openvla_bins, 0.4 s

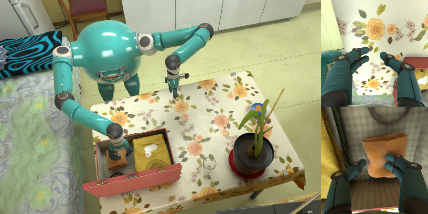R -198 248 1345, 2 60 80, -99 15 -9, 42, tips 0 -28 145, 12 32 146, -12 31 146. L 71 -76 1415, 6 56 83, 18 81 -56, 24, tips 0 21 146, 12 -20 147, -12 -20 147. Base. Camera 1290, -5 -55 -84

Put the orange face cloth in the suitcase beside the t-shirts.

135 123 123 133 152 110 79 128 128 128 128 124 129 128 125 129 128 128 128 128 128 128 49 128 128 128 128 128 128 128 128 128 128 128 128
